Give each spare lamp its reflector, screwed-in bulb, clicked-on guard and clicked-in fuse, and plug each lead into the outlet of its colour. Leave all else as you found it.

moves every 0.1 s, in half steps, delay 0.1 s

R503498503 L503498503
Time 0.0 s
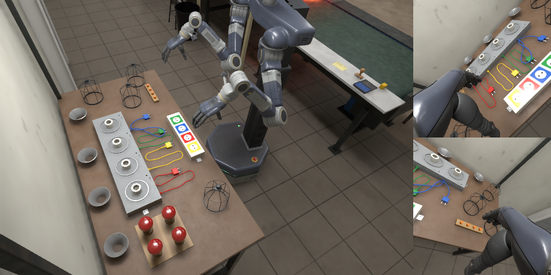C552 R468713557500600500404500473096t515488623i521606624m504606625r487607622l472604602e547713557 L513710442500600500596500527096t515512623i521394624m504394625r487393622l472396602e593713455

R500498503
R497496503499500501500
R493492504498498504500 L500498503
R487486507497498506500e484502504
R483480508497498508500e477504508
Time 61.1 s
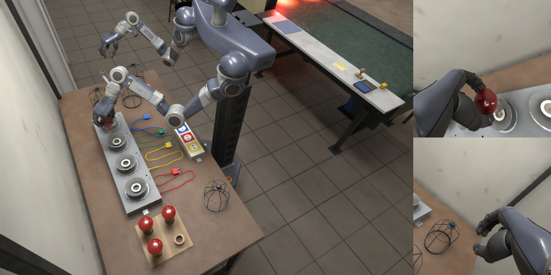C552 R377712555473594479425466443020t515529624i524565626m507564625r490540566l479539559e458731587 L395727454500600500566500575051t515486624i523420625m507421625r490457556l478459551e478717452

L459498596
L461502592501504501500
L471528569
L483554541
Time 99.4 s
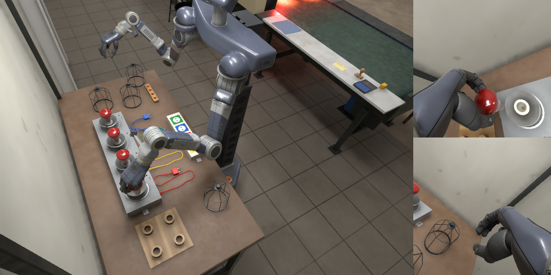C552 R377711555473594479425466443020t515529624i524565626m507564625r490540566l479539559e458731587 L443731371500600500571500571051t516488625i524422625m506422625r490458556l478459551e516727417

L485548536501498499500
L495546515500498500500
L501524501t500481497r500499499
L504508499
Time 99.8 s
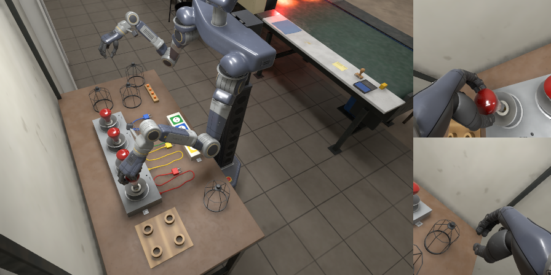C552 R377712555473594479425466443020t515529624i524565626m507564625r490540566l479539559e458731587 L437737383500600500568500573051t516488625i524422625m506422625r490458556l478459551e515731422

hold
hold
hold
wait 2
L503500497
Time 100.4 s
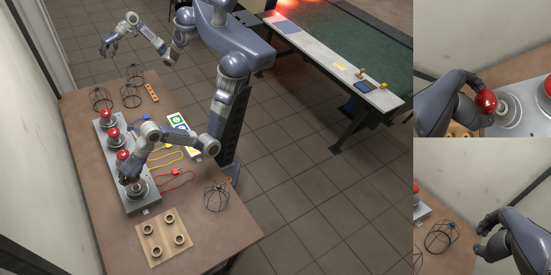C552 R377712555473594479425466443020t515529624i524565626m507564625r490540566l479539559e458731587 L437738383500600500568500573051t515488624i524422625m506421625r490457556l478458551e516731423

hold
hold
hold
L501500501500500497500
L500504500499500496500
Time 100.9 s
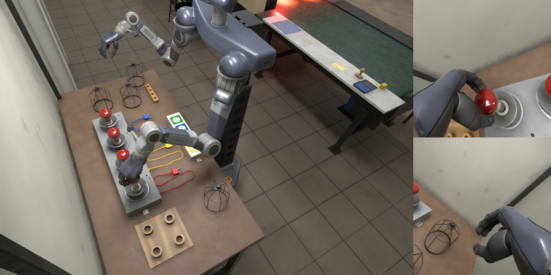C552 R377711555473594479425466443020t515529624i524565626m507564625r490540566l479539559e458731587 L437738383500600500568500573051t515488624i524422625m506421625r490457556l478458551e516731423

L500506500499500496500
L501508501
L503512500501500501500
L504518502501500504500
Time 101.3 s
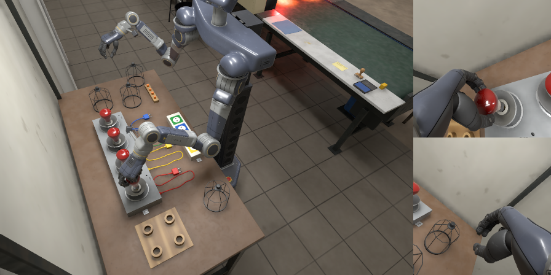C552 R377712555473594479425466443020t515529624i524565626m507564625r490540566l479539559e458731587 L437740383503600499568499573051t515488624i524422625m506421625r490457556l478458551e515731423

L504516502
L503510500500508503500
L503506500501544501500
L504502502501584501500
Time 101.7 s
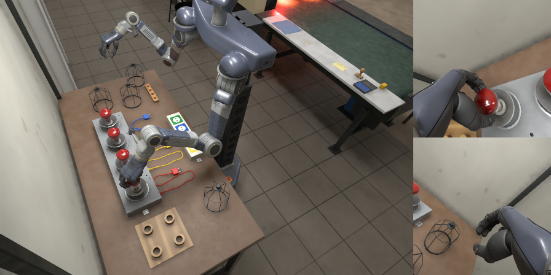C552 R377712555473594479425466443020t515529624i524565626m507564625r490540566l479539559e458731587 L437743383501600500573500568051t515487624i524422625m506421625r490457556l478458551e518733425

L504500502501602501500
L503500500500606500500
L503500500500606500500t501483498m500511497
L503500500501606501500
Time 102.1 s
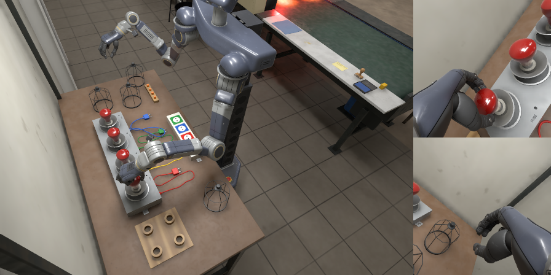C552 R377711555473594479425466443020t515529624i524565626m507564625r490540566l479539559e458731587 L437743383501600499600499500051t516487624i524421625m506421625r490457556l478458551e520729418

L503500500501606501500
L503498500500600500500
L503498500500562500500t499482497
L503498500501522501500
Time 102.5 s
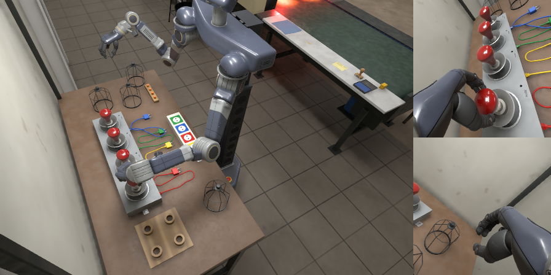C552 R377712555473594479425466443020t515529624i524565626m507564625r490540566l479539559e458731587 L437743383500600499574499433051t517487624i524422625m506422625r490457556l478458551e513716406

hold
hold
R505502485501492499500t500496500i500504499m500505500 Lt499486499i500507500m500508499
R508504468503484497500t500487500i500512499m500513500e491492505 Lt500495500i500502500m500503500
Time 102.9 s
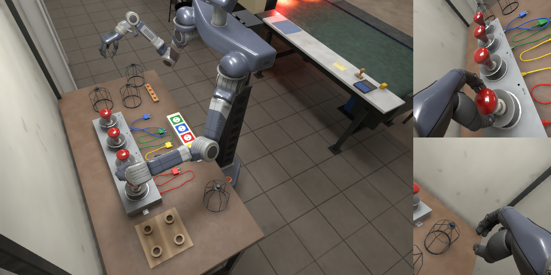C552 R377712555473594479426466442020t515529624i524565626m506565625r490540566l479539559e458731587 L437743383500600500571500430051t516487624i524422625m506421625r490457556l478458551e512714405

R513506452503476497500t500480500i500520500m500520500 Lt500501500i500499500m500499500
R514508442503472497500t500481500i500518500m500518500 L503500500500494500500t500502500i500498500m500498500
R516510433504466496500 L503500500500456500500t500503500i500497500m500497500e528528512
R518512428504464496500 L503500500499416499500t500504500i500496500m500496500
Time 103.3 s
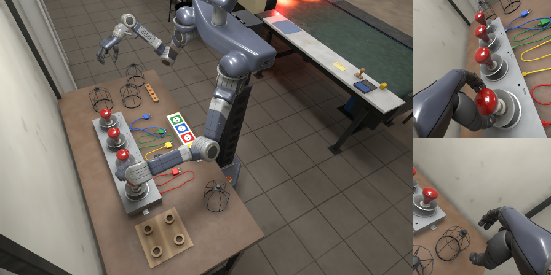C552 R380714543480595477437469428062t515509624i524585625m507586625r490540566l479539559e456729587 L437743383500600500576500435055t516490624i524419626m506419625r490457556l478458551e512714405

R518512428504464496500 L504498502500398500500t500505500i499492500m500494500r500500503l500500503
R518512428506464497500 L503498503501394501500t499503500i499494500m500495500r500501503l500501503
R518510428506464497500 L501498501500394500500i500497500r500502507l501502506
R516512427506464497500 L500500503500396500500r500501503l500501503
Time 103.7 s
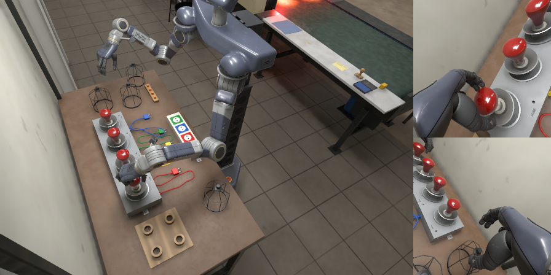C552 R383716527489597477459475412067t515505624i524587625m507588625r490540566l479539559e449727585 L438743383500600500600500506067t516494624i523412626m506413625r490458559l478459554e521727415

R516512427506464497500e459480486 L499500501500396500500r500500502l500500503
R516512427506464497500e458478485 L500500503500396500500r500500502l500500502
R516510427506464500500 L501498501500396500500
R518510426506464500500 L501498501499394499500r500500502
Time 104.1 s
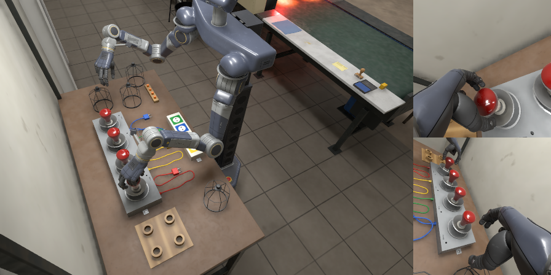C552 R387719511497598480485480403067t515505624i524587625m507588625r490540566l479539559e440722581 L437743383500600500566500575067t515494624i524412626m506413625r490459563l478460558e519733424

R519512427506464500500 L500498500500394497500r500500502l501500501
R519512427506464500500 L501500501501402499500
R518512426506464500500 L501500501499438499500
R519512424507464502500 L501498501499478499500r500501501l500501501
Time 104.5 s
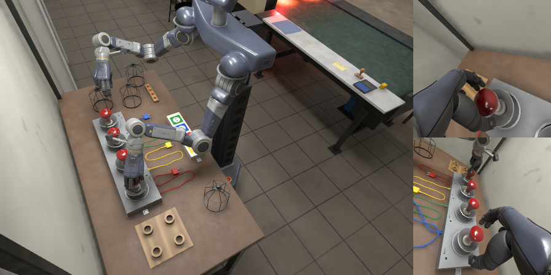C552 R391722494502599485513485402067t515505624i524587625m507588625r490540566l479539559e431717573 L437743383499600500498500600067t515494624i524412626m506413625r490459565l479460559e506729426

R520510426506464503500 L504498502
R520510426506464503500e465464445
R519512427506464503500
R519512427504464504500
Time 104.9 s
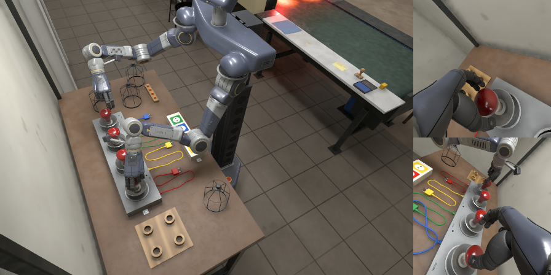C552 R395725478504600491540490409067t515505624i524587625m507588625r490540566l479539559e422710561 L437743383500600500494500600067t515494624i524412626m506413625r490460566l479461560e504728426

R519512427504464504500
R519510427504464504500
R519510427504464504500
R519512427505466506500
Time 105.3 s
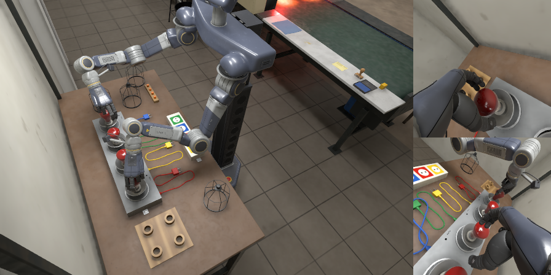C552 R398728461504600496564495423067t515505624i524587625m507588625r490540566l479539559e418702544 L437743383500600500494500600067t515494624i524412626m506413625r490460566l479461560e504728426

R520520428505466506500
R519532435503468506500
R512550461501480504500
R505562487
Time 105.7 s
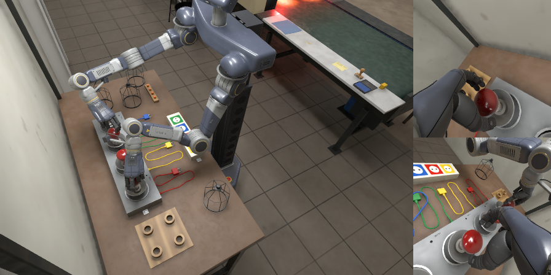C552 R402734446501600500581500441067t515505624i524587625m507588625r490540566l479539559e419692523 L437743383500600500494500600067t515494624i524412626m506413625r490460566l479461560e504728426

R500548503
R500522506
R503506503
hold
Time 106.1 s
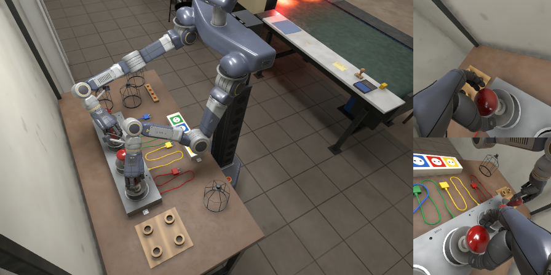C552 R402743446500600500581500442067t515505624i524587625m507588625r490540566l479539559e422694520 L437743383500600500494500600067t515494624i524412626m506413625r490460566l479461560e504728426

R503498503500498500500
hold
hold
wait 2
L500498503
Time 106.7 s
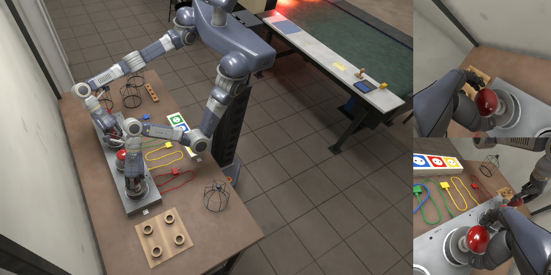C552 R402743446500600500582500443067t515505624i524587625m507588625r490540566l479539559e422694520 L437743383500600500494500600067t515494624i524412626m506413625r490460566l479461560e504728426

R503498506
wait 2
R503498503
hold
Rt500507500i500494500m500495500 L503500503t500495500i500504500m500505500
R504498504
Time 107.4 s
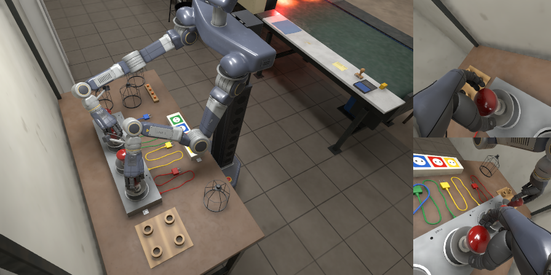C552 R402743446500600500582500443067t515505624i524587625m507588625r490540566l479539559e422695520 L437743383500600500494500600067t515494624i524412626m506413625r490460566l479461560e504728426

Rt500506500i500494500m500495500 L501500501t500495500m500505500
Rt500505500i500495500m500495500 Lt499496500i500504500m500505500
Rt500504500i500495500m500495500 Lt499496500i500504500m500505500
Rt501500500i500499500m500499500 Lt500496500i500504500m500501500
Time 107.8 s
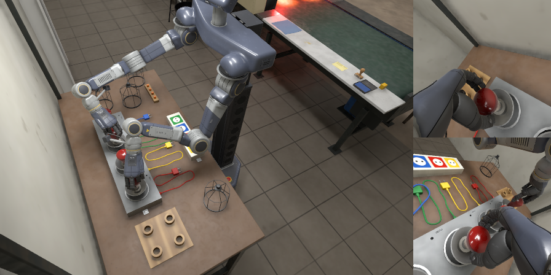C552 R402743446500600500582500443054t515512624i524581625m507582625r490540566l479539559e422695520 L437743383500600500494500600056t515489624i524416626m506418625r490460566l479461560e504728426

R501500504500520500500t501507500i499497500m500497499r500500499l500500499e494510525 L503498503500518500500t500501500i500505500m500499500e514502492
R501500504500552500500t501514499i499494500m500495499r500500497l500500497 L503498503500552500500i500505500
R501500504500576500500t501518498i499492499m499492498 L503498503500578500500t500496500i500501500m500502500
R503500503499590501500i499491499r500500497l501501497 L501498504500590500500t500488499i499503499m500506499r500499498l500499498
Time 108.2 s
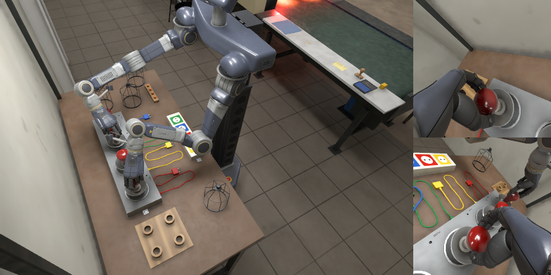C552 R402743446500600501570500429052t515513624i524580625m507581625r490540565l479539558e420699527 L437743383500600500512500599055t515489625i524421626m506418626r490460566l479461560e508730425

R503500503499598501500t502517498i499490499m500490498r500500497 L501500504500596500500t501483498i499508499m500509498r500500497l501500497
R500500503500600500500l501501498e515542554 L500498503500598500500t500484498i499510499m500509498r500500497l501499497
R500498503500598500500r500500497l500500498 L500498503500600500500t500483498i500512499m500510498r500500497l501499497
R501498504500598500500 L500498503501600501500r500500497
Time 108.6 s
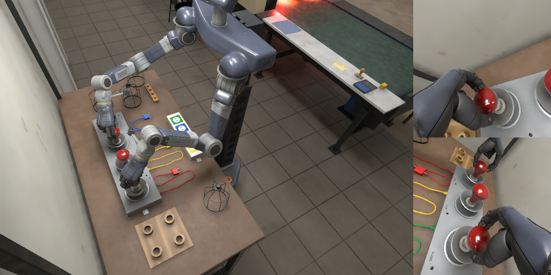C552 R402743446500600501506501400051t514514624i524580625m506581625r490540561l479540555e423711542 L437744383501600500574499567051t515486624i523420625m506420625r490460563l479461557e519733424

R501498504499600499500r500501497l500500498 L503498503501600501500r500500497l500500498e511472454
R503498503500600500500 L503498503500600500500t501482497r500500497l500500498
R503498503501600501500 L503498503500598500500
R500498503500600500500r500501498l500501499 L503496503500598500500r500499497l500499498
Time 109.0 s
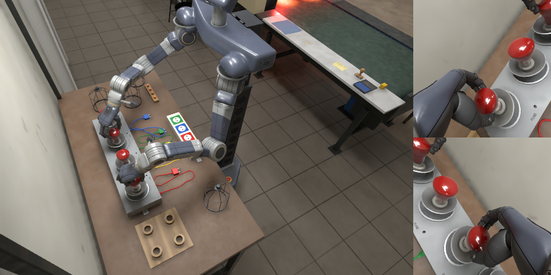C552 R402743446500600500437500423051t515515625i524580625m507581625r490541558l479540553e427716541 L437744383501600500600499498050t515486625i524421626m506421625r490460559l479460554e521727415

R501498504500600500500e512484423 L501496504500600500500
R501498504501600501500 L501496504500600500500
R501498504501592501500t500517497r499501499l500501499 L501496504500590500500r499499499l500499498
R501496504501554501500 L504496504500554500500
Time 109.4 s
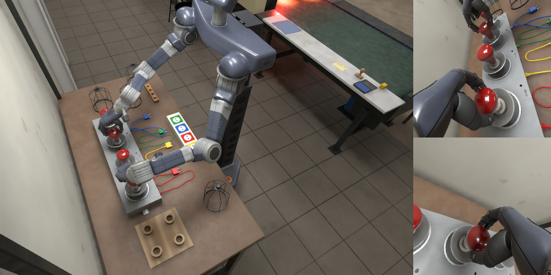C552 R402743446500600500401500487051t516514625i524580626m507581625r490542556l478541552e431715526 L437744383500600500572500430050t516486624i524420626m506421625r490459557l478459552e513714404

R503496506500518500500
L504494504499504499500r500498499
hold
hold
